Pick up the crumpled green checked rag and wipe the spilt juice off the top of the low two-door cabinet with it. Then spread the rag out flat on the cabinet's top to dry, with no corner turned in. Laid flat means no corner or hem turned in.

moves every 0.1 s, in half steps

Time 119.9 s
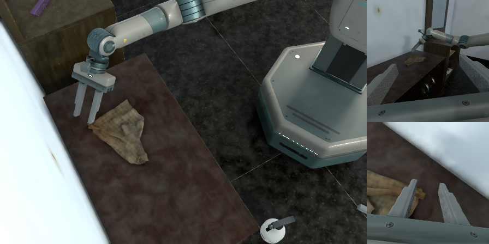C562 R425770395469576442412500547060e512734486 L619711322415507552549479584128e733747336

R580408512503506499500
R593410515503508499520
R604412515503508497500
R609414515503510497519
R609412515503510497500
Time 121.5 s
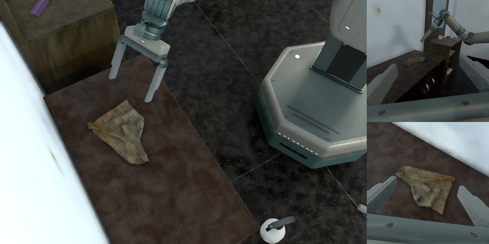C562 R466735401464579450419500558128e510727504 L619711322415507552549479584128e733747336

R498510504500502500485
R495530507500508500500e506520500
R489560511500514500470
R483592515500520500500
R480618517500524500472
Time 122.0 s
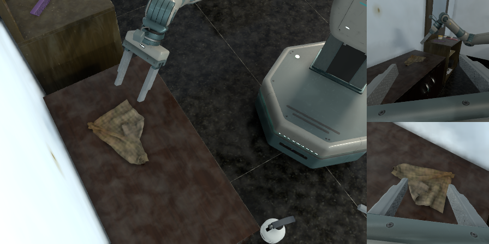C562 R465742402462579452422500563082e511731506 L619711322415507552549479584128e733747336

R476632520502528501500
R478634521502528501500
R478632521502528501500
R484618517499522502500
R488600512499514502500
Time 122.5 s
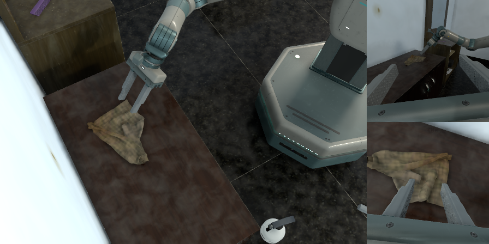C562 R460769406454579460435500576055e516742510 L619711322415507552549479584128e733747336

R495580507
R498562504
R501544503
hold
R507510509
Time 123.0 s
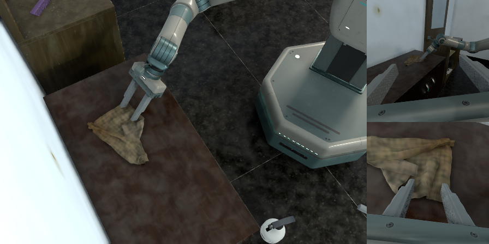C562 R459782407452579462437500578055e519747511 L619711322415507552549479584128e733747336

R516500524
R525500543
R532500557
R536500565
R539500568
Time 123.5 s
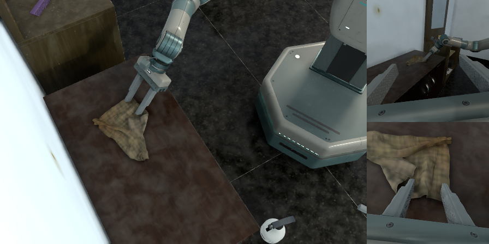C562 R464782414452578461437500578055e519744521 L619711322415507552549479584128e733747336

R540500569
R541500567e511468572
R539500566
R539500568
R538500566
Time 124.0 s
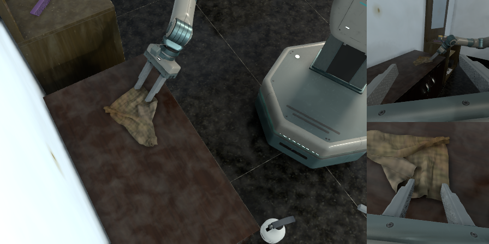C562 R471782427452578461437500578055e522737537 L619711322415507552549479584128e733747336

R536500559
R529490545
R517470527
R507444509501496498507
R501416498500488500500
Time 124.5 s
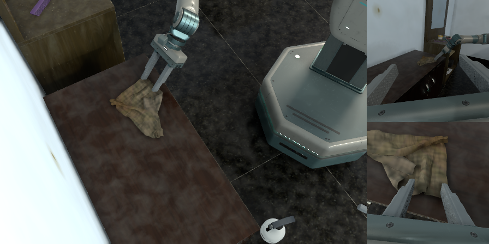C562 R476780436452579461437500578055e522726546 L619711322415507552549479584128e733747336

R498408490500478500513
R497410486500466500500
R497420481500460500512
R496426479500456500500
R497428477500454500513
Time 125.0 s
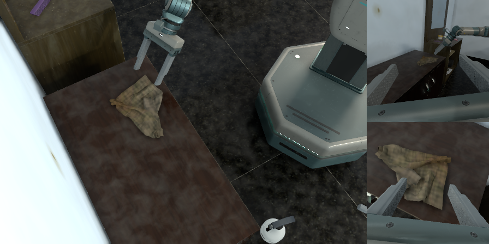C562 R475763433461579452422500563087e520709548 L619711322415507552549479584128e733747336

R496428479500454500500
R497426481500454500512
R497426481500454500500
R499428482500454500511
R498430484500456500500
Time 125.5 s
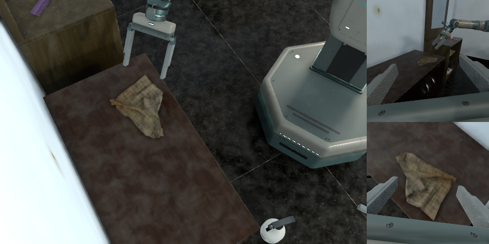C562 R474750429477579444407500538123e518695547 L619711322415507552549479584128e733747336

R499438487498462499505
R498450488498470499500
R501466492498480499500
R502480496499488502500
hold
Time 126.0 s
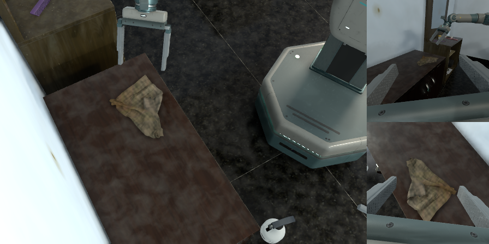C562 R473740426491579439401500515128e517682543 L619711322415507552549479584128e733747336

hold
hold
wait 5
R503498503
R500498506
R495498511
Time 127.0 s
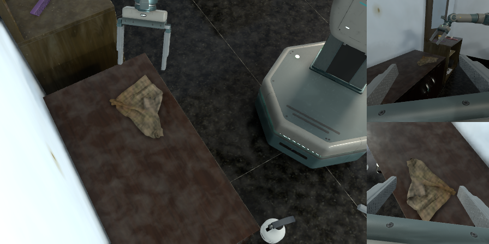C562 R474740426491579439401500514128e517683544 L619711322415507552549479584128e733747336

R487500516501500503500
R480502522
R475504529502498505500
R470506535502498505500
R466512540504496506500
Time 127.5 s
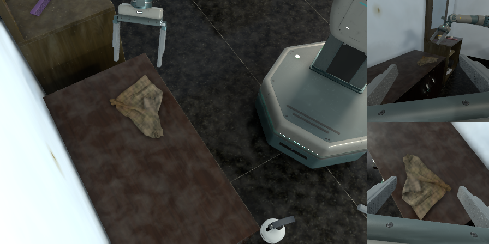C562 R469741430490579440401498514128e518688545 L619711322415507552549479584128e733747336

R464516544504496506500
R464522545504494506500
R464526544504492506500e500548504 Le500500500
R468532541505490504500e499546497
R472536536505488504500e496550490
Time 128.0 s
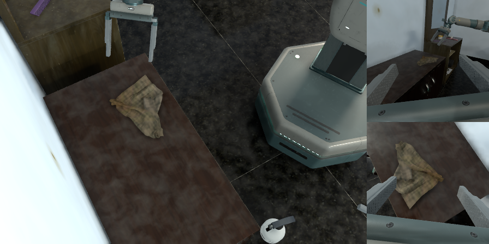C562 R461745439490580441401494509128e518699547 L619711322415507552549479584128e733747336

R478542527506484502500e497562486
R484546522506482502500e493568475
R489548511506480500500e491570466
R496548498506476500500e490574457
R501546487506474500500
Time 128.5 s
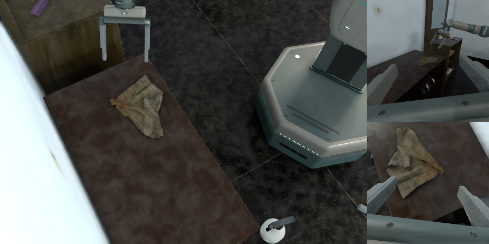C562 R458754442495582443400493498128e517712543 L619711322415507552549479584128e733746336

R508544475506470500500
R512538466504470500500
R518534458504468500500
R520526452504466502500
R522520447504466502500
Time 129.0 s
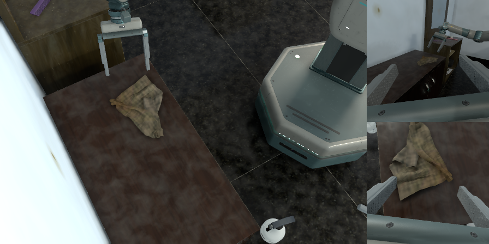C562 R460763436509584447404493474128e514723529 L619711322415507552549479584128e733746336

R524512443504466502500
R526506444504466502500
R526500444504468502500
R526494448501468503500
R525492452501472503500
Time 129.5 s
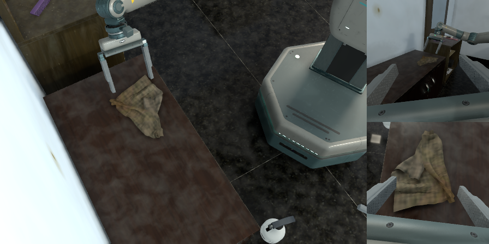C562 R464765425519585451411494454128e511728513 L619711322415507552549479584128e733746336

R522488457501474503500
R520488463501478503500
R515488469501482503500
R512490477502486501500
R508492486502492501500
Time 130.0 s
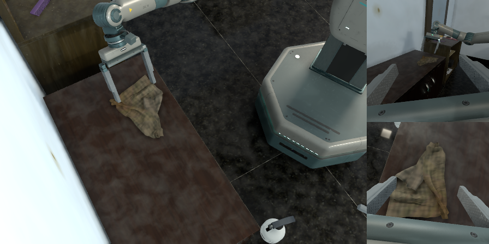C562 R468763417526586456421493439128e510727503 L619711322415507552549479584128e733746336

R506494492
hold
hold
R502496501
hold
hold
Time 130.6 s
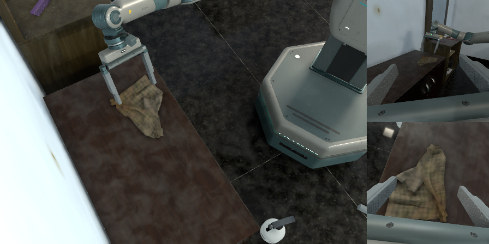C562 R468763416526586457422493438128e509727502 L619711322415507552549479584128e733746336

R503514499499498502460
R503534497501496503460
R506560496501494503460
R506574496504494502460
R505576498502496501460
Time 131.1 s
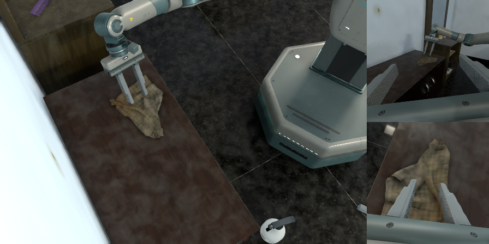C562 R469772415527587459424493436035e510730502 L619711322415507552549479584128e733747336

R503566497502498501460
R503556499500498500466
R502544501
R502528501
R500514500500500500513
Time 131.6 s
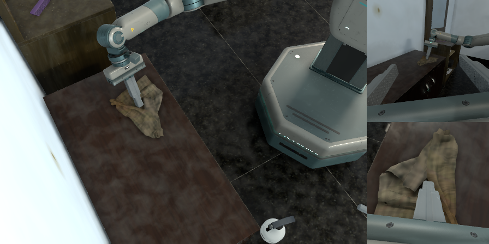C562 R469782415528587459425493435000e512734501 L619711322415507552549479584128e733746336

R497502497
R492500492503500499525
R489500489
R488500488503500497513
R486500486
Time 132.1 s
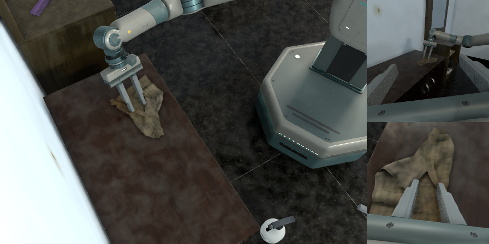C562 R467782413529587460425495435038e511733497 L619711322415507552549479584128e733747336

R486500488503502499512
R486500488
R486500488502500501513
R486500488499500502500
R486500488499500502512
